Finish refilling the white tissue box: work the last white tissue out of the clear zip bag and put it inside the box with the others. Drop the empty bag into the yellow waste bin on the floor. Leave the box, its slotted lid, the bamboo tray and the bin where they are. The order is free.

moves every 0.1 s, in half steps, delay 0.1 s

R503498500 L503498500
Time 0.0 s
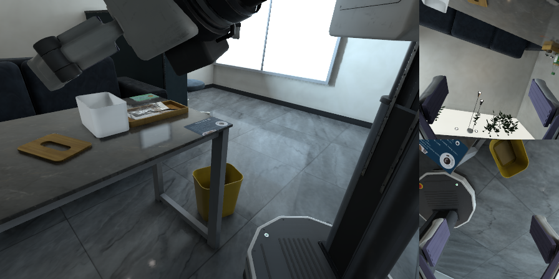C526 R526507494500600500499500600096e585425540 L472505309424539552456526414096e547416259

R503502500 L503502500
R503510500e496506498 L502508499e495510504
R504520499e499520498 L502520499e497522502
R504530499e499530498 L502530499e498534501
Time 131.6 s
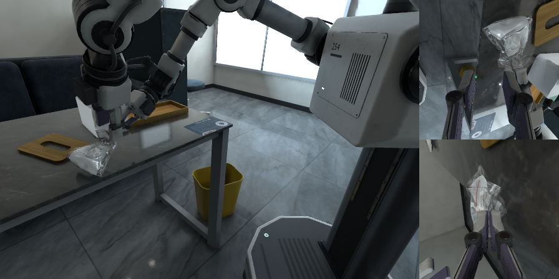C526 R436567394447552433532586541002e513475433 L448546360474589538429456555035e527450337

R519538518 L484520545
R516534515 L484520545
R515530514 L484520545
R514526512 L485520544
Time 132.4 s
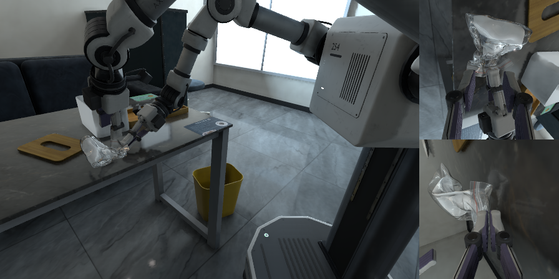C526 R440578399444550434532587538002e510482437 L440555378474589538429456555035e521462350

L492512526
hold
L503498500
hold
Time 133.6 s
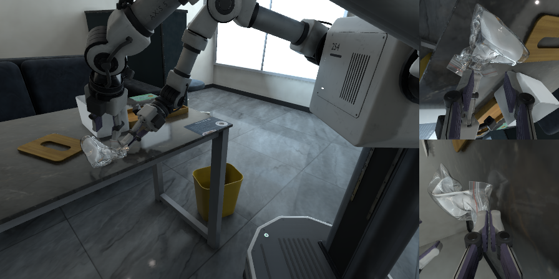C526 R440578399444550434532587538002e510482437 L436558380470589534406466506038e519467352

L494500492512446483500
L494500492514444482500
L496500491514444482500
L496500491514446482500
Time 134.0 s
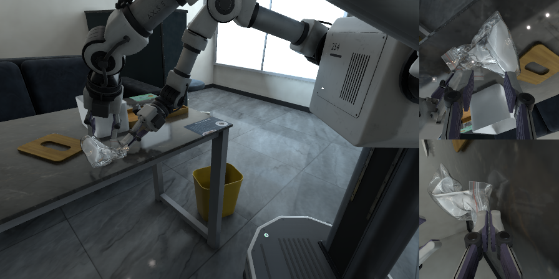C526 R440578399444550434532587538002e510482437 L435558379469590531407477472038e519468352

L493500490512446483500
L491502492512446483500
L492504493512446483500
L495508496510456487500
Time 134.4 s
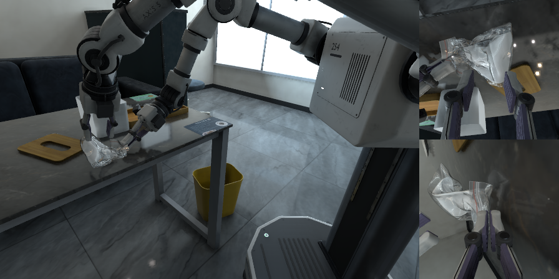C526 R440578399444550434532587538002e510482437 L432559377469591527425494435038e518470352

L496510498508468491500
L494516502505482496500
L494524505
L493530508
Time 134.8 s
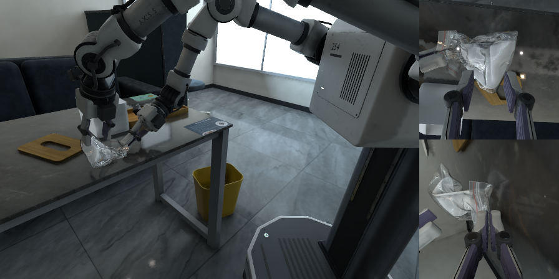C526 R440578399444550434532587538002e510482437 L431563377469591526435500424038e516474352

L492528506
L492526503
L493524500500500500500
L492520493
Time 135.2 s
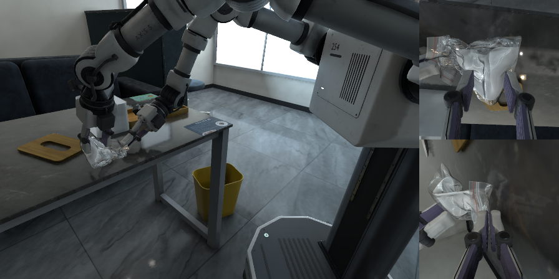C526 R440578399444550434532587538002e510482437 L429568378469591526435500424038e514478352

L490516490
hold
L500502497
hold
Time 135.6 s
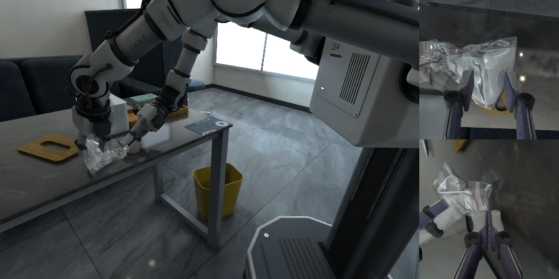C526 R440578399444550434532587538002e510482437 L427571377469592526435500424039e512483351

hold
L503498498500500500493
L504500499
L504504499501500502484
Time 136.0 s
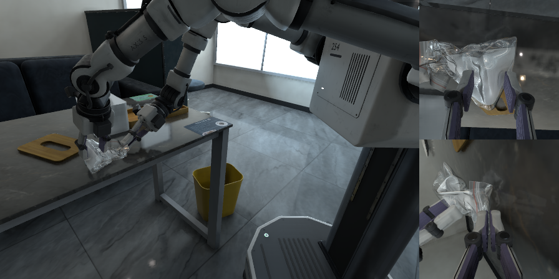C526 R440578399444550434532587538002e510482437 L427571377469592526435500424031e513483351

L504506502
L506504501500500500490
L506504501500502500500
hold
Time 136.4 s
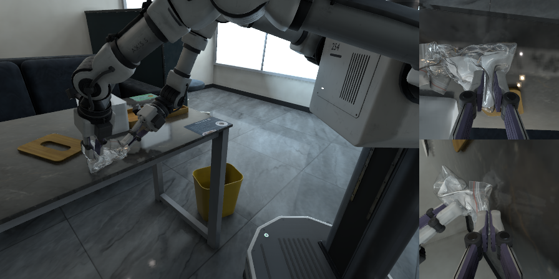C526 R440578399444550434532587538002e510482437 L427572377469591526435500424012e512483351

L503502500
hold
hold
L504498499500500500494
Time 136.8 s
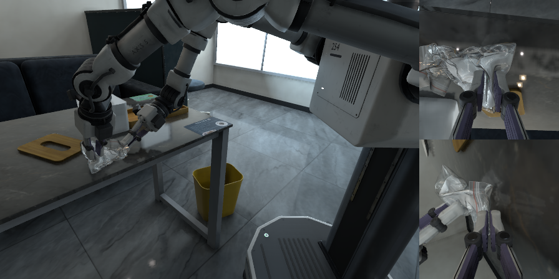C526 R440578399444550434532587538002e510482437 L427573377469591526435500424012e512483351

L504498499500500500494
L504496499500500500495
hold
L502498499
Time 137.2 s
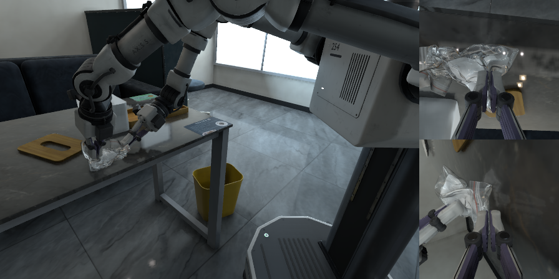C526 R440578399444550434532587538002e510482437 L428573377469591526435500424003e512483351

hold
hold
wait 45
L497494492
L491492484
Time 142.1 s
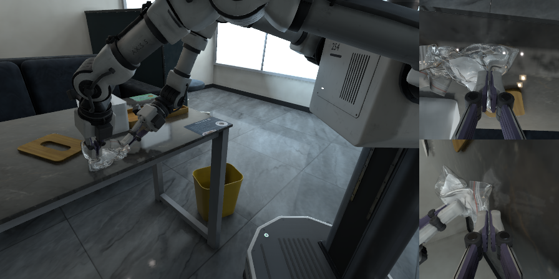C526 R440578399444550434532587538002e510482437 L427573377469591526435500424003e512483351

L486492481
L484492479
L484492479
L486492481
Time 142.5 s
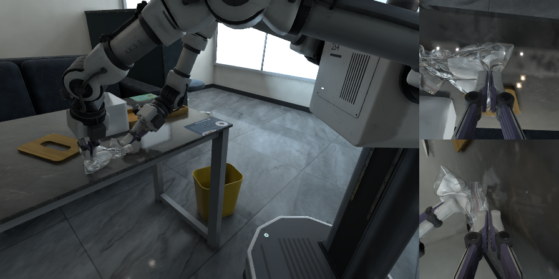C526 R440578399444550434532587538002e510482437 L424572374469591526435500424003e511486347

L490492487
L497494492
hold
hold
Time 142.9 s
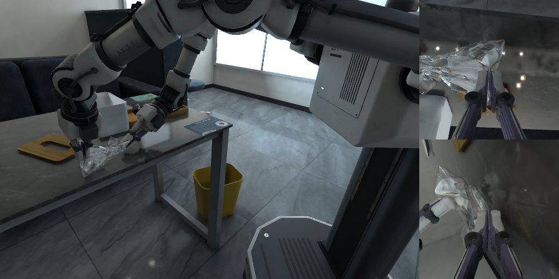C526 R440578399444550434532587538002e510482437 L422571372469591527434500424003e510487346

hold
hold
hold
hold
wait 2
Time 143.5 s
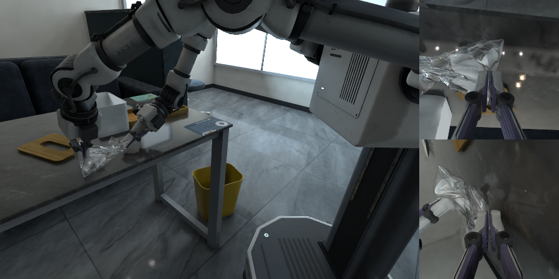C526 R440578399444550434532587538002e510482437 L422571372469591526435500424003e510487346

hold
hold
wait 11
L500496497
L499496496
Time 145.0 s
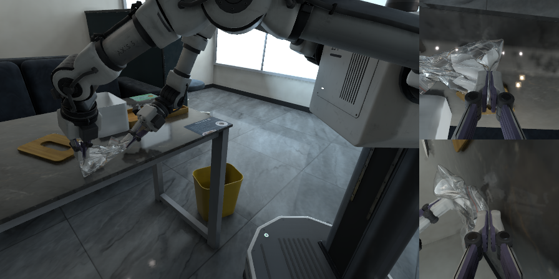C526 R440578399444550434532587538002e510482437 L422571372469591526435500424003e510487346

L498496494
L497496492
L496496491
L497496492
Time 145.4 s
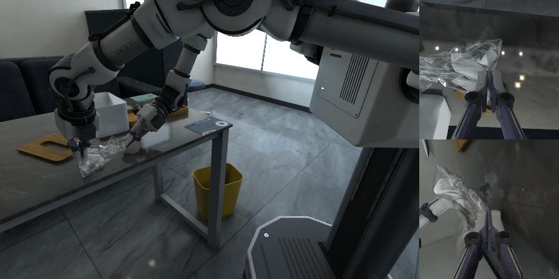C526 R440578399444550434532587538002e510482437 L421571371469591527435500424003e510488345

L498496494
hold
hold
L502496496
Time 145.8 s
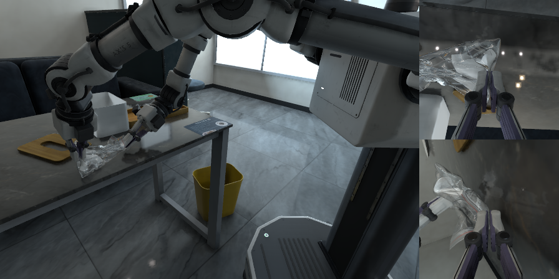C526 R440578399444550434532587538002e510482437 L421571370470591527435500424003e510489345

hold
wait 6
L499496496
L498494494
L497494492
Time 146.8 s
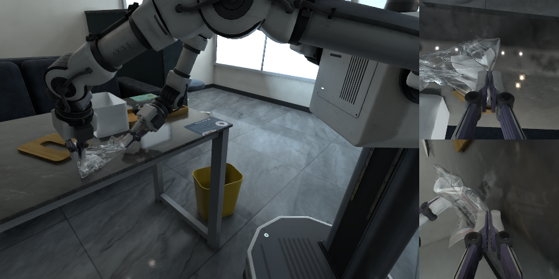C526 R440578399444550434532587538002e510482437 L421571370469591527435500424003e510489345

L496494491
L496494491
L496494491
hold
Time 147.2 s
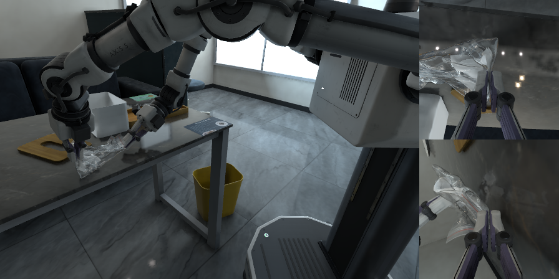C526 R440578399443549434532587538002e510482436 L420570369470591527434500425003e509490344

R507500502500500497500
hold
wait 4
L500494493
L498494491
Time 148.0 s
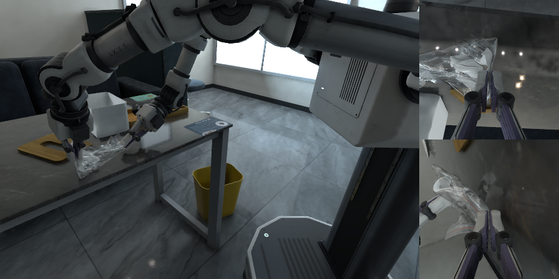C526 R440578399444550434532587538002e510482436 L419570369470591527434500425003e509490344

L496494491
L496494491
L494494489
L494492489
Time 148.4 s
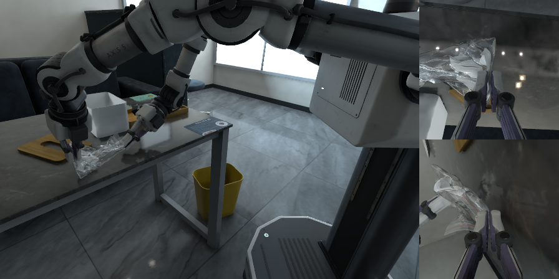C526 R440578399444549434532587537002e510482436 L419570368470592527434501425004e509491343

R508502507502500499500
hold
R509500506
L498494494500498503500
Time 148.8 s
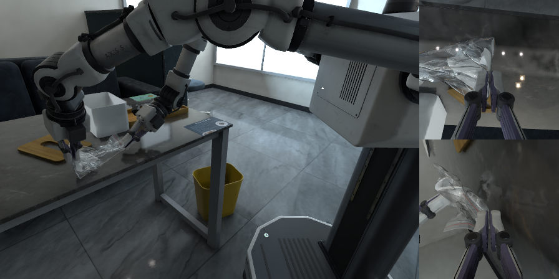C526 R440578399443549434532587537002e510482436 L418570368470592527434501425003e508492343

hold
hold
hold
hold
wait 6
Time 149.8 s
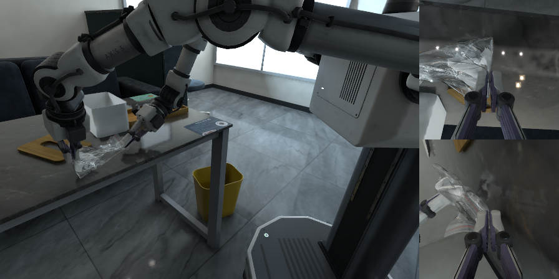C526 R440578399443549434532587537002e510482436 L418570368470591527434501425003e508492343

hold
R507500502502510499500
R507500502502520499500
R507500500502526499500
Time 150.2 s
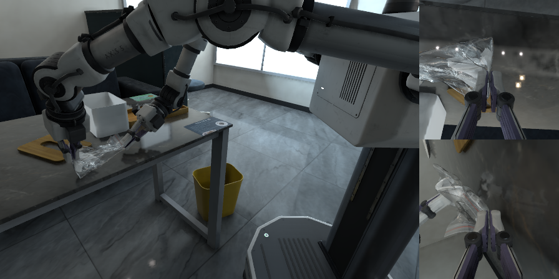C526 R440578399441549436534587536002e511481434 L418570368470591527434501425003e508492343

R507500500502528499500
R506500501502528499500
R506500501502528499500 L501494494
R506500501502528499500
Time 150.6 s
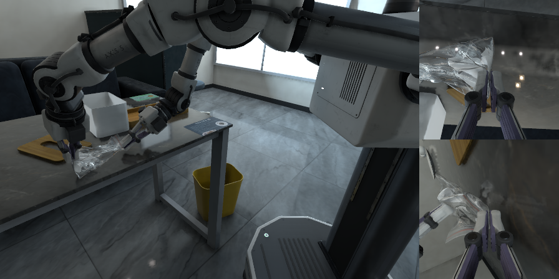C526 R440578398432550446539587531002e512480428 L418570368470591527434501425003e508492343

R506500498500528500500
R503498500500526500500
hold
R504498505500508497500
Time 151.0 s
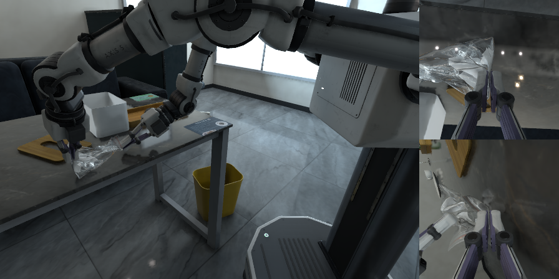C526 R440578397423549460544587523002e515479419 L418570367470591527434501424003e508492342

hold
hold
hold
hold
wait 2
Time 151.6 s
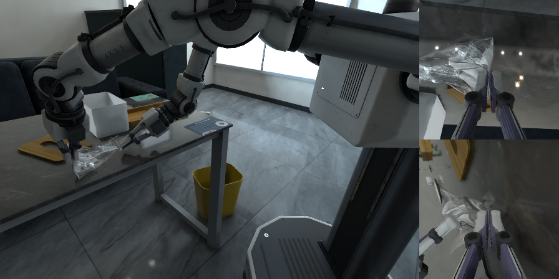C526 R440578397423550461545587522002e516479419 L418570367470591527434501424003e508492342

hold
R505498504505492494500
R505498504509484488500
R506496505511480484500
R505498506512480483500
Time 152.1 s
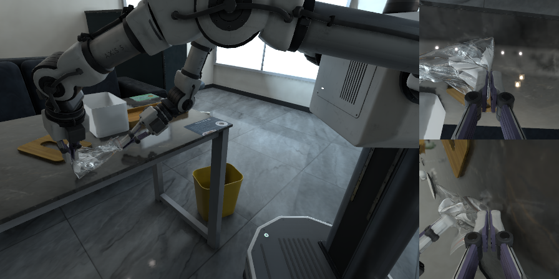C526 R440578397428555458547584528002e515478421 L418570367470591527434501424003e508492342

R505496506514478482500
R505496506512478483500
R506496508512478483500
R506498508512478483500
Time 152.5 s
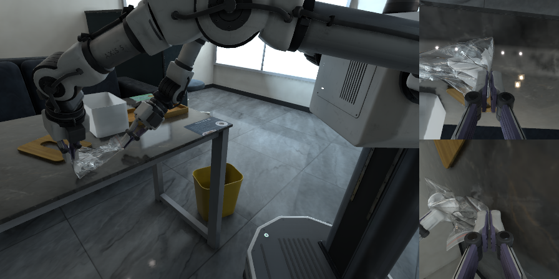C526 R440577398442566452550575543002e515475426 L418570367470591527434501424003e508492342

R506498508514478482500
R506498508514478482500
R506498508512478483500
R508498507512480483500
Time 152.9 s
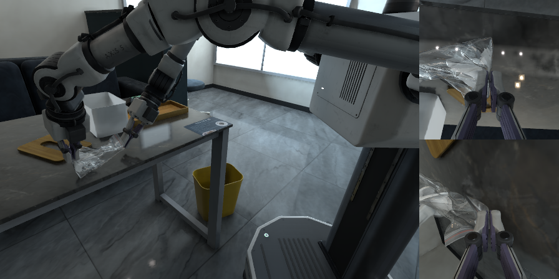C526 R439577398457575450550566556002e514475430 L418570368470591527434501425003e508492343

R508500507509486488500
R508500507506494495500
hold
hold
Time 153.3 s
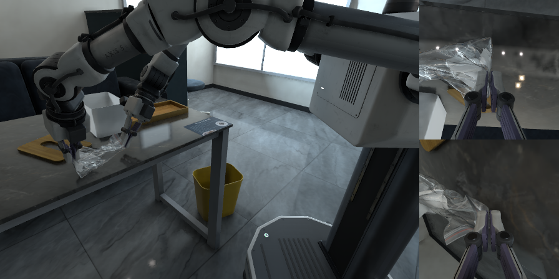C526 R439576399463579450550562561002e513476431 L418570368470591527434501425003e508492343

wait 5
L497492492
L496492491
L494492489
L493492488
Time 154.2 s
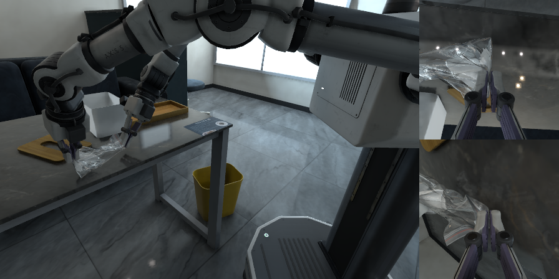C526 R439576399463579450550562561002e513476431 L418570368470591527434501425003e508493342

L494492489
L496492488
hold
hold
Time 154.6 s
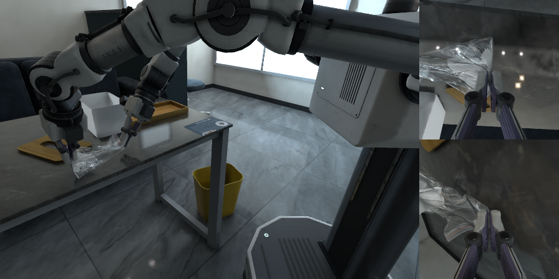C526 R439576399463579450550562561002e513476431 L417569367470591527434501425003e508493342

R509500506 L497494492
hold
hold
hold
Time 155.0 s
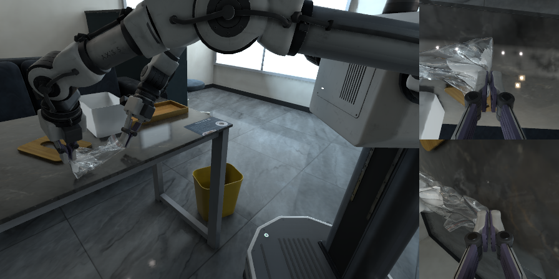C526 R439576399463579450549562561002e513475431 L417569367470591527434501425003e508494342

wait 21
L498494491
L497494490
L496492488
L494492489
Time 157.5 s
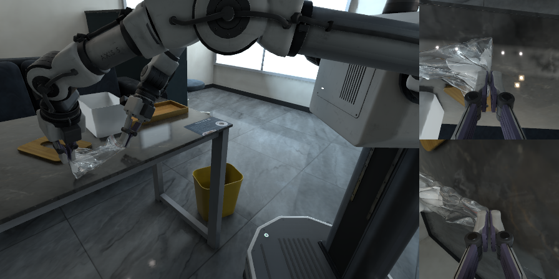C526 R439576399463579450549562561002e513475431 L417569366470591527434501425003e508494341

L494492489
L495492486
L496492488
hold
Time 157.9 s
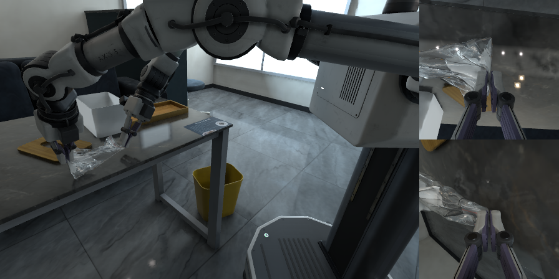C526 R439576398463578450549562561002e513476431 L416569365470591528434501425004e508495341

hold
hold
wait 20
L503496498
L507498502
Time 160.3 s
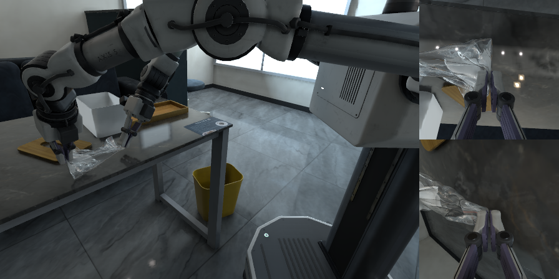C526 R439576398463579450549562561002e513476431 L416569365470591528434501425003e508495341

L510498507
L513500508498498501521
hold
L506500501498500501500
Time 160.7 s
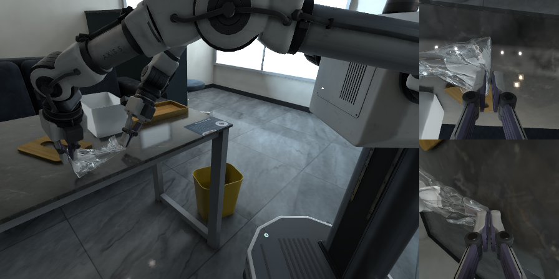C526 R440577399464579451550561562002e513475431 L417570367469591527435501424024e508493342

hold
L506494501500500500504
L511478494
L517462490500502503500
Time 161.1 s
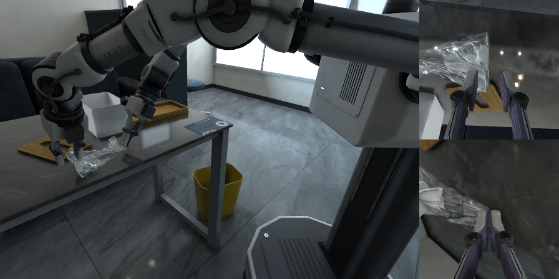C526 R440577399464579451550561562002e513475431 L418569367469591527435500424028e508492342

L520460493498512507500
L518472501496522508500
L517484512492538513500
L517494520489548516503
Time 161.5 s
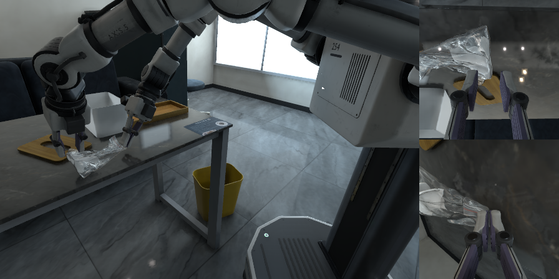C526 R440577399464579451550561562002e513475431 L420563366468590528428495431028e511483342

L518498524489554518500
L516498525490556520500
L516498525490556520500
L516500525490554520500
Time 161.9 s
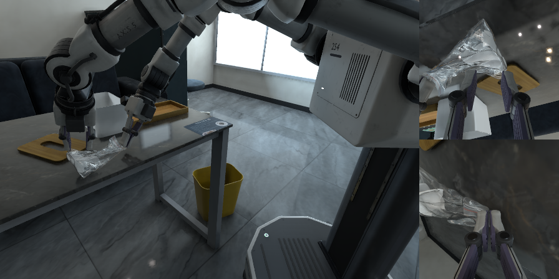C526 R440577399464579451550561562002e513475431 L423563371467588533409480463031e512480344

L516500525490554520500
L517500522490554520500
L517500522490556520500
L517500522489556518500
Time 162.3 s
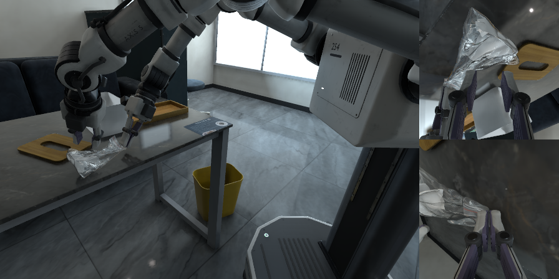C526 R440577399464579451550561562002e513475431 L426563376469587539406466500031e513479345

L518500524489556518500
L516500525488554521500
L516500525490554520500
L517500522490552520500
